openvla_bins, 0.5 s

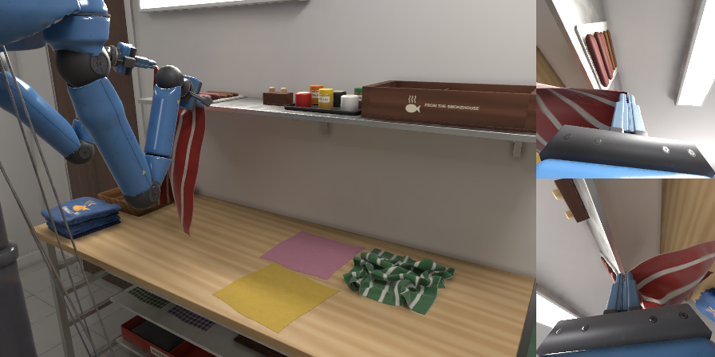R -222 -247 1420, 23 13 96, -29 95 -6, 2. L -412 -404 1534, 76 2 65, 33 -87 -37, 2. Base. Camera 724, -2 -95 -30

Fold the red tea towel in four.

144 98 124 132 156 110 15 113 137 144 103 98 104 0 128 128 128
